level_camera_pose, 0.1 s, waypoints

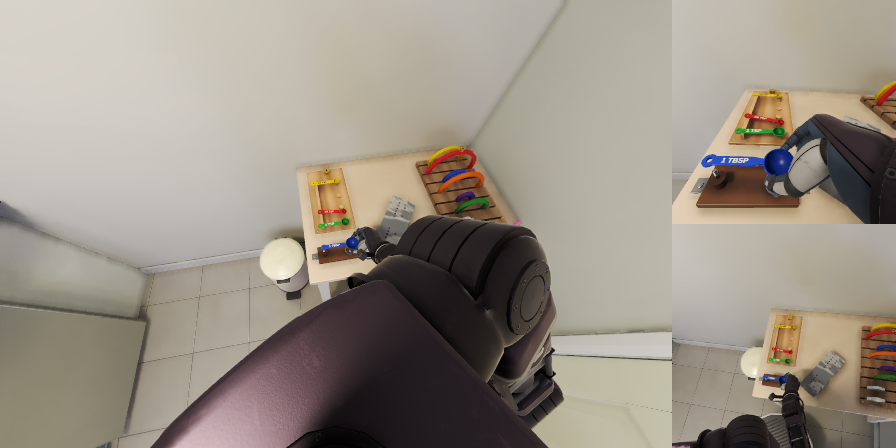R 51 634 277, -58 81 11, 18 0 98, 21, tips 13 15 104, 12 61 105, 5 37 55, -8 35 50, -17 33 47. Base. Head -40 62. Camera 703, 0 88 47, 100 0 0
R513658319442581511518500598021t500500500i500500500m500500500r500500500l500500500 B500500500 E500500

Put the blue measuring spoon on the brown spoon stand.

R513659319442581511518500598007t500506499i501494499r500500499l500500499
